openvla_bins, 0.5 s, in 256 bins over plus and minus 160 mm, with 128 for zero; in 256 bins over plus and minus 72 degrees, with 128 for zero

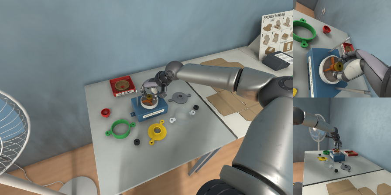R 13 -6 652, 1 68 73, -85 -38 36, 33, tips 12 16 104, 20 62 105, 5 62 106, -8 34 55. Base. Head -22 48. Camera 582, 0 -67 -74

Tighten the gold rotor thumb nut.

128 128 128 128 68 62 104 128 128 128 128 128 128 128 128 128 128 128 128 128 128 128 128 128
